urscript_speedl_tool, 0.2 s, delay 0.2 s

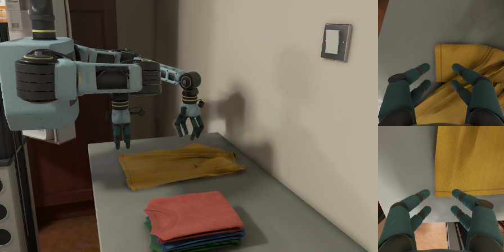R -246 451 1198, 0 100 -1, 29 0 -96, 40, tips 19 -28 131, 19 28 131, -19 28 131, -19 -28 131. L 9 451 1306, 0 100 0, 79 0 -62, 40, tips 19 28 131, 19 -28 131, -19 -28 131, -19 28 131. Base. Camera 1292, 1 30 95, 100 -2 0

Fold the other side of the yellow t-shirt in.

speedl(in_tool([0.021, 0.003, 0.047, 0.00, 0.00, 0.00]), a=5) # right
rq_move(165) # right
set_thumb([0.000, 0.000, 0.000]) # right
set_index([0.000, 0.000, 0.000]) # right
set_middle([0.000, 0.000, 0.000]) # right
set_ring([0.000, 0.000, 0.000]) # right
speedl(in_tool([0.001, 0.002, 0.036, 0.00, 0.00, 0.00]), a=5) # left
rq_move(165) # left
set_thumb([0.000, 0.000, 0.000]) # left
set_index([0.000, 0.000, 0.000]) # left
set_middle([0.000, 0.000, 0.000]) # left
set_ring([0.000, 0.000, 0.000]) # left
set_base([0.000, 0.000, 0.00])
